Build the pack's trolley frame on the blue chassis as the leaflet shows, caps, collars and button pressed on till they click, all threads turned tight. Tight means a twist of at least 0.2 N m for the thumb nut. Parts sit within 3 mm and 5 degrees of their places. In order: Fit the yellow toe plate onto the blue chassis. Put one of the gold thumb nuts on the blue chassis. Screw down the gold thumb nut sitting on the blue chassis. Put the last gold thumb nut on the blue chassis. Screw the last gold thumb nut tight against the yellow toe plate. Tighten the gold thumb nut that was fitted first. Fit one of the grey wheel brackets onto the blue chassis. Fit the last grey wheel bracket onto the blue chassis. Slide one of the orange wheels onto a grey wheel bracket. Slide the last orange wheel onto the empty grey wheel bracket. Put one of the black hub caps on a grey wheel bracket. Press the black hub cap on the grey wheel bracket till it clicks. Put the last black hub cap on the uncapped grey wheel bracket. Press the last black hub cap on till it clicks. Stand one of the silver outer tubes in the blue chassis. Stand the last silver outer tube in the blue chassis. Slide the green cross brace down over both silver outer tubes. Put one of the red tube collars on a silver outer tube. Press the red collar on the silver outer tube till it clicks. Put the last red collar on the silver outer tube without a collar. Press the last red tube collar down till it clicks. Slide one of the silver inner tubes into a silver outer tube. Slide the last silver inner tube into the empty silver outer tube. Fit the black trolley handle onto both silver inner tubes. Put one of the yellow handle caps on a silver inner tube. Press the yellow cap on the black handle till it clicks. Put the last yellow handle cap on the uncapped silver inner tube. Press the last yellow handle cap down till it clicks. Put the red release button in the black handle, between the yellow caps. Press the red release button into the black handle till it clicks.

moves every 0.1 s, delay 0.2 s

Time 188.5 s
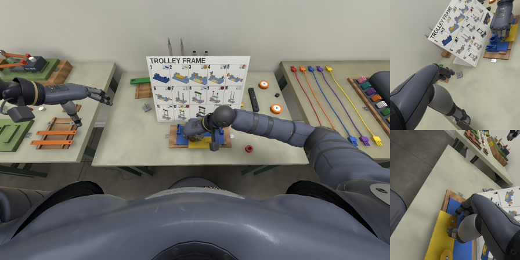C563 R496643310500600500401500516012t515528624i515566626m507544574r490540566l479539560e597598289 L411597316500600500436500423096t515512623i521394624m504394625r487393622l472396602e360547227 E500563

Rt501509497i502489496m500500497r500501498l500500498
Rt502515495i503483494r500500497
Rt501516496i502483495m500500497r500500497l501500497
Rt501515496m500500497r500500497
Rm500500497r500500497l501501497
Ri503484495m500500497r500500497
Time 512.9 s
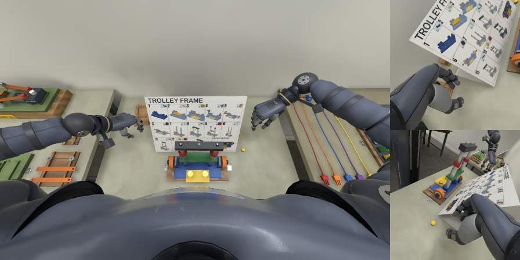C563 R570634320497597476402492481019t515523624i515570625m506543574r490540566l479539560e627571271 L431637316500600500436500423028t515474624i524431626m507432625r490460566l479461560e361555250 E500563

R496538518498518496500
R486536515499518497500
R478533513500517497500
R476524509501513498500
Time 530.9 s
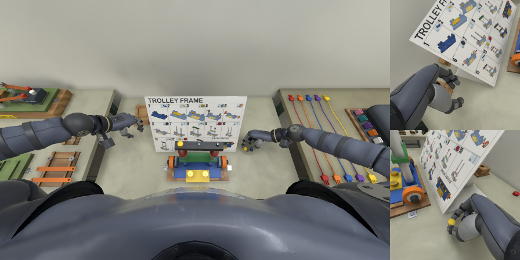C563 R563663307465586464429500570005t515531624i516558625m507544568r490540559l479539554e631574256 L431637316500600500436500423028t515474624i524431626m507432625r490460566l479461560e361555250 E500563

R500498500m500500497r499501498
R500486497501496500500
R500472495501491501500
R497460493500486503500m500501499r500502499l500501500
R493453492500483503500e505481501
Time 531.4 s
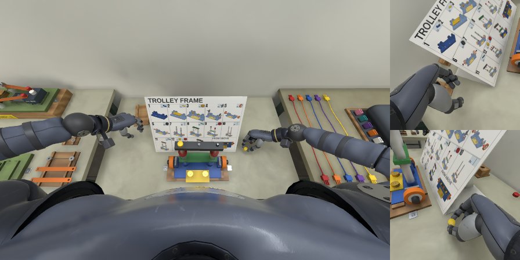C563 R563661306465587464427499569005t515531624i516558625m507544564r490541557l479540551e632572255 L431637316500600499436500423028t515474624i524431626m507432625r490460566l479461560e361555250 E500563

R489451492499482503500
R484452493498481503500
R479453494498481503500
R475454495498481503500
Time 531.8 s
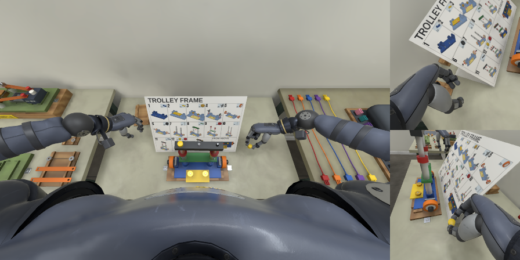C563 R561641303471586457413496550006t515531624i516558625m507545563r490543556l478541551e634565255 L431637316500600499436500423028t515474624i524431626m507432625r490460566l479461560e361555250 E500563

R471455495498482502500
R468456494499483502500
R466457494500483501500
R465458493500484501500e484502536
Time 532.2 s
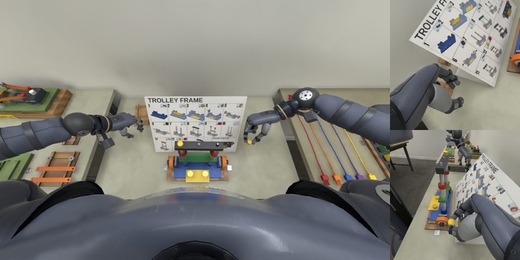C563 R552623300481584449404494527006t515531624i516558625m507545563r490543556l478541551e632566262 L431637316500600500436500423028t515474624i524431626m507432625r490460566l479461560e361555250 E500563

R464460491501485500500
R462462488502485499500
R457469485503485498500
R455479484503485497500
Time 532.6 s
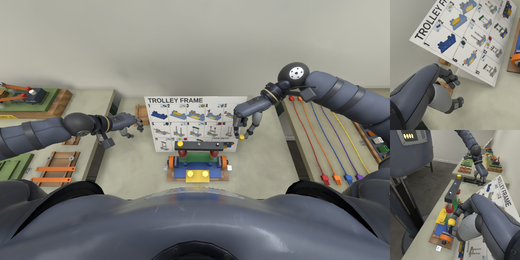C563 R536603297495584446400493499006t515531624i516558625m507545563r490543556l478541551e625567277 L431637316500600500436500423028t515474624i524431626m507432625r490460566l479461560e361555250 E500563

R463493486502488496500
R473504490501492496500
R486506494501497498500
hold
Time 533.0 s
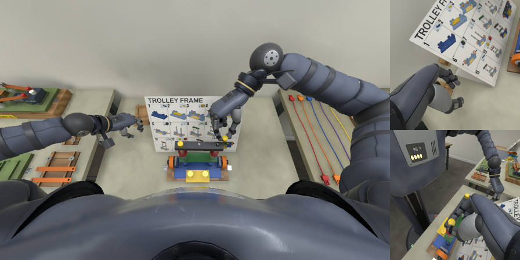C563 R519594290510586451403499477006t515531624i516558625m507545563r490543556l478541551e611568296 L431637316500600499436500423028t515474624i524431626m507432625r490460566l479461560e361555250 E500563

R501500500500500500500
R501500500
hold
R500501500
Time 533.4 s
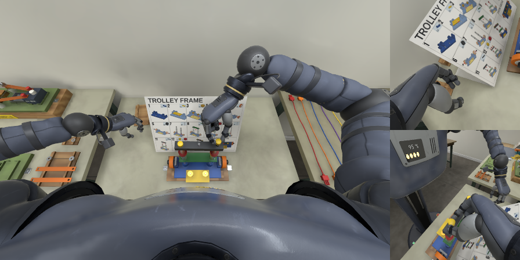C563 R516595289514586452403501474006t515531624i516558625m507545563r490543556l478541551e606569300 L431637316500600500436500423028t515474624i524431626m507432625r490460566l479461560e361555250 E500563

R500502500
R501504499501500500500
R501505499
hold
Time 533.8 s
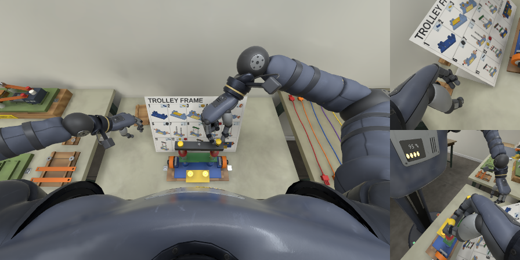C563 R516596289514586451403501474006t515531624i516558625m507545563r490543556l478541551e606569299 L431637316500600499436500423028t515474624i524431626m507432625r490460566l479461560e361555250 E500563

R500502500e503498499
R500504500
R500505500
R500506500
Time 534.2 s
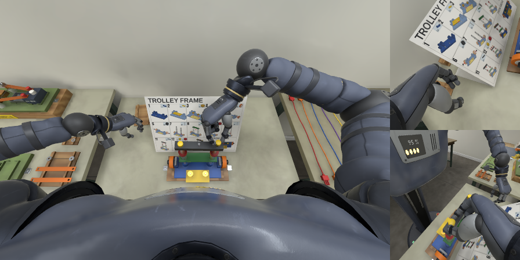C563 R516597289514587452403501474006t515531624i516558625m507545563r490543556l478541551e607569299 L431637316500600500436500423028t515474624i524431626m507432625r490460566l479461560e361555250 E500563

R500506500
hold
hold
Rt501513496i502488496
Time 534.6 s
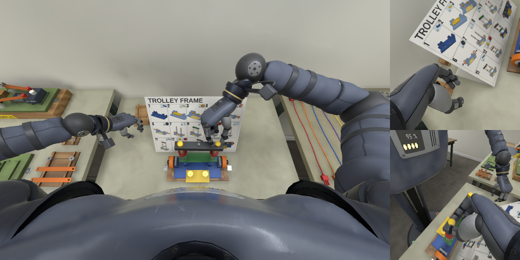C563 R516600289514587452403501474006t515531624i516558625m507545563r490543556l478541551e607570299 L431637316500600499436500423028t515474624i524431626m507432625r490460566l479461560e361555250 E500563

Rt501505499i501495499
Rt500499500i500501500
Rt500498500i500502500
Rt500497500i500503500
Rt500496500i499504500
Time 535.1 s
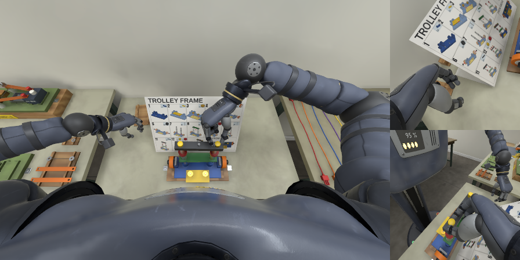C563 R516600289514587452403501474008t515530624i516560626m507545563r490543556l478541551e607570299 L431637316500600500436500423028t515474624i524431626m507432625r490460566l479461560e361555250 E500563

Rt500496500i499506500m500498503r500498504l500499502
Rt500499500m500499503r500499503l501498505
Rm499499507r500498507
hold
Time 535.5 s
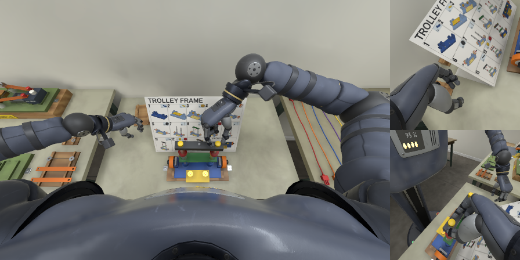C563 R516600289514587452403502474014t515526624i515565626m507544564r490542558l478541552e607570299 L431637316500600499436500423028t515474624i524431626m507432625r490460566l479461560e361555250 E500563

Rr500500504l500500502
R500495500m500500502r500500502l500500502
R500489500m500500502r500500502
R504489500m500500502l500500502
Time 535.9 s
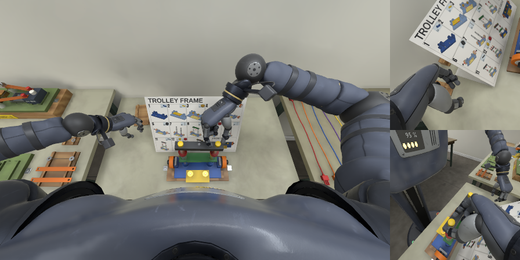C563 R516600289514587452403502474014t515527624i515568626m506544570r490541563l479539557e607570299 L431637316500600500436500423028t515474624i524431626m507432625r490460566l479461560e361555250 E500563

R510493500m500500502r500500502
R514497501m500500502r500499501
R514499501m500500502
R509503501m500500502
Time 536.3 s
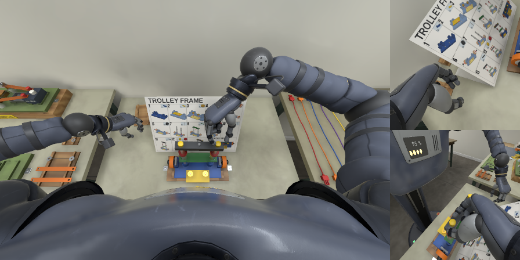C563 R519596289514587452403502474014t515527624i515568626m506543572r490541566l478539559e608569298 L431637316501600499436500423028t515474624i524431626m507432625r490460566l479461560e361555250 E500563

R503506501
R500508500500500500500
R500511500
R501513500
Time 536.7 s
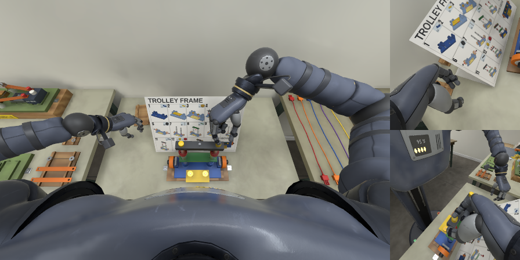C563 R522597290513587452403501474013t515527624i516565625m506543574r490540566l478539559e611569295 L431637316500600500436500423028t515474624i524431626m507432625r490460566l479461560e361555250 E500563

R502514500i498506501
R502514500i497510502
R502513501i497514504
Ri496518505
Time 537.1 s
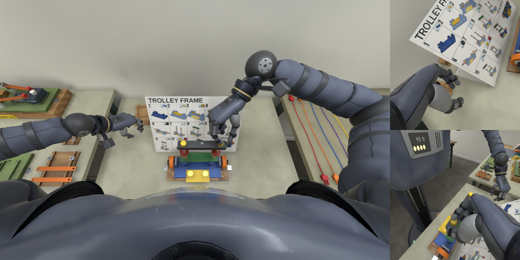C563 R521598290512587452403500475009t515527624i517557622m506543574r490540566l478539559e611570295 L431637316501600500436500423028t515474624i524431626m507432625r490460566l479461560e361555250 E500563

Ri495521506
Ri495523506
R503505500i494525506
R503496500i494527505
R502490500i495521502
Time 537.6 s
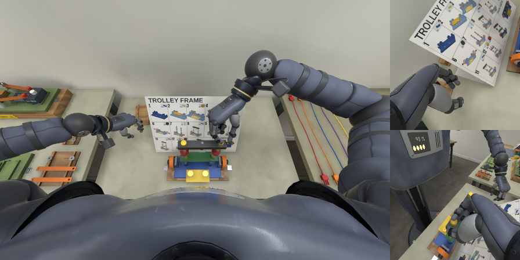C563 R521598290512587452403500475008t515527624i517557622m506543574r490540566l478539559e611570296 L431637316501600500436500423028t515474624i524431626m507432625r490460566l479461560e361555250 E500563

R501486500e500489504
R499487499i501490499
Ri503484499
hold
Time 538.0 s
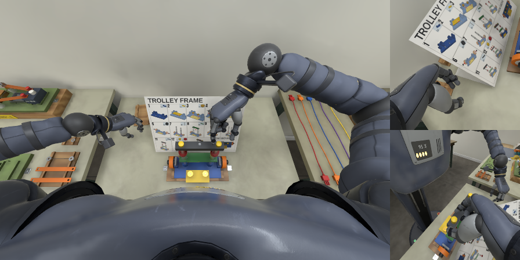C563 R522593289513587452403501474022t515527624i512584627m506543574r490540566l478539559e611567295 L431637316500600499436500423028t515474624i524431626m507432625r490460566l479461560e361555249 E500563

Ri501492499
hold
hold
hold
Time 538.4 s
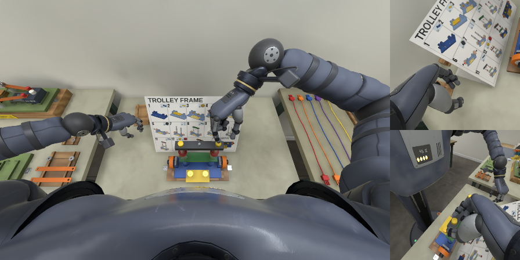C563 R522591289514587452403501474015t515527624i515569626m506543574r490540566l478539559e611566296 L431637316500600500436500423028t515474624i524431626m507432625r490460566l479461560e361555250 E500563

hold
hold
R501500500
hold
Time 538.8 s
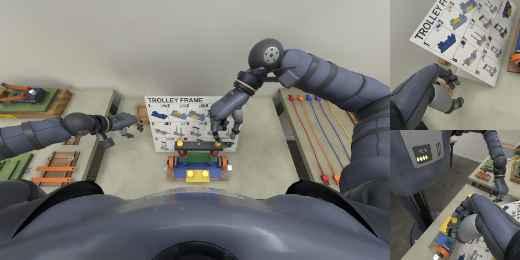C563 R522592289514587452403501475014t515527624i515567626m506543574r490540566l478539559e611566296 L431637316500600500436500423028t515474624i524431626m507432625r490460566l479461560e361555250 E500563

hold
hold
hold
hold
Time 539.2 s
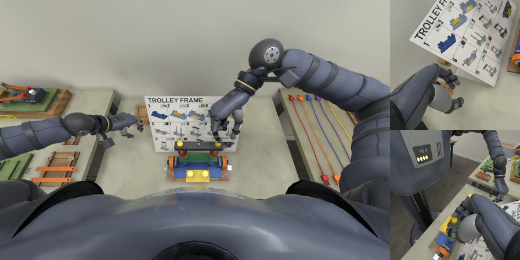C563 R522592289514587452403501474014t515527624i515567626m506543574r490540566l478539559e611566296 L431637316500600500436500423028t515474624i524431626m507432625r490460566l479461560e361555250 E500563

hold
hold
hold
R510503506502499501500t500494500i500505500
